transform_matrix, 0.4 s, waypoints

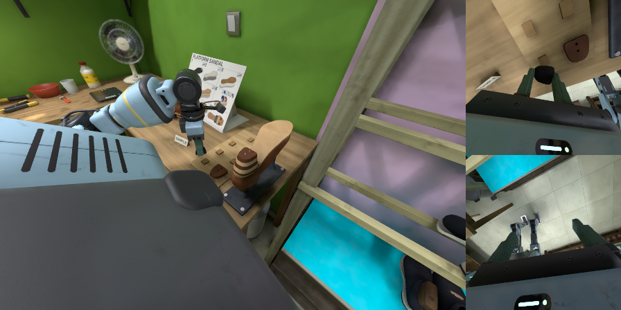R 367 -298 310, 0 0 -100, 0 -100 0, 110. L 325 475 79, 1 1 -100, -44 -90 -1, 35. Base. Head 55 42. Camera 177 68 424, 43 60 -67, 82 -58 0
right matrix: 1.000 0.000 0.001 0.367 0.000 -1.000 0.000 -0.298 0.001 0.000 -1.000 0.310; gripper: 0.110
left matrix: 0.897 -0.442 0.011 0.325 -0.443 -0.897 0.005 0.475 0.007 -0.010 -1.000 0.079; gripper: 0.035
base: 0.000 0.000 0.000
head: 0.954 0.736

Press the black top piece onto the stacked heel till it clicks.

right matrix: 1.000 0.000 0.001 0.367 0.000 -1.000 0.000 -0.299 0.001 0.000 -1.000 0.310
left matrix: 0.981 0.192 0.006 0.329 0.192 -0.981 0.007 0.456 0.007 -0.006 -1.000 0.138; gripper: 0.025
head: 0.952 0.735
